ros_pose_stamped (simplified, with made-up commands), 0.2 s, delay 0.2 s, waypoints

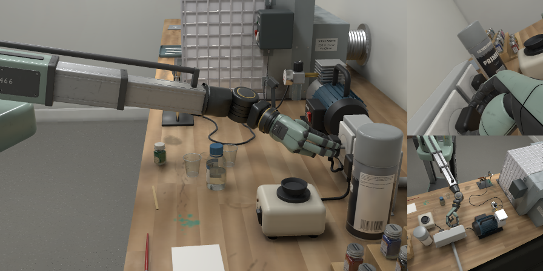R 848 367 972, 83 41 -38, 44 -90 -1, 33, tips 16 20 124, 24 69 125, 7 69 125, -10 43 55. Camera 1004 -724 1442, -37 85 -39, 92 40 -1
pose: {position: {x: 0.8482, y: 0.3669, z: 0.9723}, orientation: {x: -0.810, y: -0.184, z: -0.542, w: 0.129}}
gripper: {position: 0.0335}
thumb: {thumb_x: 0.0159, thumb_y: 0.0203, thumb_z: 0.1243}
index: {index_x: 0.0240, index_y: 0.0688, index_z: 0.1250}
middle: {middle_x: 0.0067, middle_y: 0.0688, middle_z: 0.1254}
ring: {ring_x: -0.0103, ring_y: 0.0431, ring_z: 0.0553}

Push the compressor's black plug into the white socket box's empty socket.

pose: {position: {x: 0.8592, y: 0.3726, z: 0.9719}, orientation: {x: -0.810, y: -0.191, z: -0.539, w: 0.127}}
gripper: {position: 0.0186}
thumb: {thumb_x: 0.0188, thumb_y: 0.0546, thumb_z: 0.1127}
index: {index_x: 0.0219, index_y: 0.0520, index_z: 0.1200}
middle: {middle_x: 0.0058, middle_y: 0.0502, middle_z: 0.1180}
ring: {ring_x: -0.0103, ring_y: 0.0427, ring_z: 0.0557}
